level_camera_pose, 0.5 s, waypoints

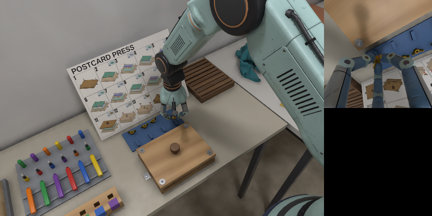R -11 690 577, -1 100 0, -88 -1 48, 12, tips 0 -15 147, 11 7 146, -12 7 147. Base. Camera 1559, -6 75 66, 100 8 0
R497673394499600500412499548012t500500500i500500500m500500500 B500500500

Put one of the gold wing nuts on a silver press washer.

R518670367500600500400500508000t500503499i498498499m503496498
